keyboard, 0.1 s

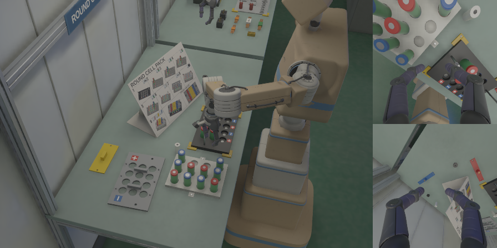R 97 1037 1816, -23 97 7, 46 17 -87, 44, tips 0 -30 146, 0 30 147. L 109 1249 1156, 0 100 1, -50 -1 87, 42, tips 0 30 146, 0 -29 147. Base. Camera 1369, 0 71 71, 100 0 0

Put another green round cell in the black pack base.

L> a5 s25
